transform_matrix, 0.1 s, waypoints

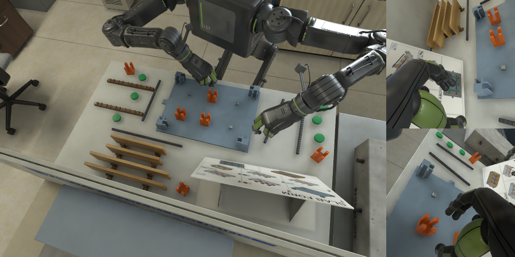R 277 59 145, -2 1 -100, -17 98 1, 49, tips 15 15 124, 23 79 126, 7 79 125, -10 41 66, -21 39 59. L 351 377 195, 1 0 -100, -72 69 -1, 51, tips 15 -14 124, 24 -80 125, 7 -80 125, -10 -40 66, -21 -39 59. Base. Camera 740 435 916, -31 -33 -89, -59 80 -9
right matrix: -0.984 -0.175 -0.022 0.277 -0.175 0.985 0.007 0.059 0.021 0.011 -1.000 0.145; gripper: 0.049; thumb: 0.015 0.015 0.124; index: 0.023 0.079 0.126; middle: 0.007 0.079 0.125; ring: -0.010 0.041 0.066; little: -0.021 0.039 0.059
left matrix: -0.693 -0.721 0.007 0.351 -0.721 0.693 0.000 0.377 -0.004 -0.005 -1.000 0.195; gripper: 0.051; thumb: 0.015 -0.014 0.124; index: 0.024 -0.080 0.125; middle: 0.007 -0.080 0.125; ring: -0.010 -0.040 0.066; little: -0.021 -0.039 0.059
base: 0.000 0.000 0.000

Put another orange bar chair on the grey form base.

right matrix: -0.997 -0.071 -0.022 0.295 -0.071 0.997 0.008 0.015 0.021 0.010 -1.000 0.173; thumb: 0.015 0.014 0.124; little: -0.020 0.039 0.059
left matrix: -0.614 -0.790 0.006 0.329 -0.790 0.614 -0.001 0.426 -0.003 -0.005 -1.000 0.193; index: 0.023 -0.079 0.125
